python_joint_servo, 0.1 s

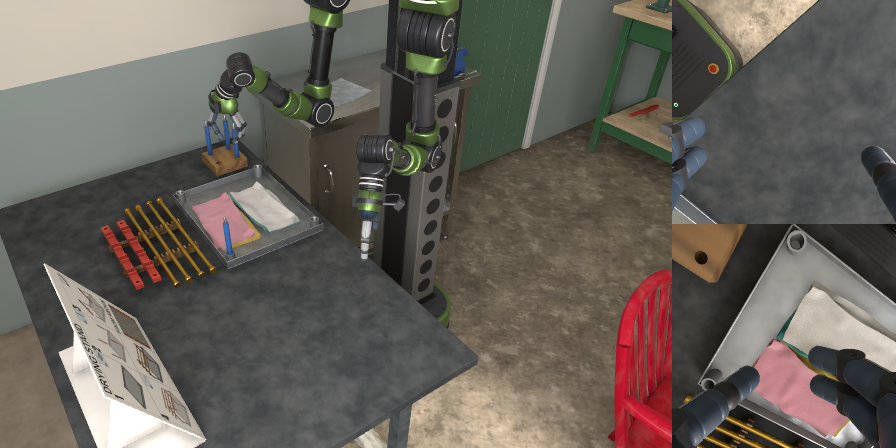R joints -7 3 131 -34 -109 -139, 449 -230 1010, -1 3 -100, -61 79 3, 35, tips 0 -26 145, 12 26 146, -12 26 147. L joints 24 -13 137 -13 -86 -163, 369 375 962, 1 0 -100, 71 70 0, 113, tips 0 66 146, 12 -64 146, -12 -64 147. Torso joints 654. Base. Camera 1122 1303 1918, -46 -65 -61, -82 58 0
right.servo_j([-0.123, 0.056, 2.290, -0.595, -1.895, -2.429])
right.gripper.move(0.035)
right.move_thumb(0.000, -0.026, 0.145)
right.move_index(0.012, 0.026, 0.146)
right.move_middle(-0.012, 0.026, 0.147)
left.servo_j([0.419, -0.220, 2.396, -0.225, -1.509, -2.840])
left.gripper.move(0.113)
left.move_thumb(0.000, 0.066, 0.146)
left.move_index(0.012, -0.064, 0.146)
left.move_middle(-0.012, -0.064, 0.147)
torso.move(0.654)
base.move(0.000, 0.000, 0.000)

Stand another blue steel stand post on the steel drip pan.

right.servo_j([-0.012, -0.007, 2.359, -0.602, -1.883, -2.460])
right.move_index(0.012, 0.026, 0.147)
right.move_middle(-0.012, 0.026, 0.146)
left.servo_j([0.419, -0.220, 2.396, -0.226, -1.508, -2.840])
left.move_thumb(0.000, 0.065, 0.146)
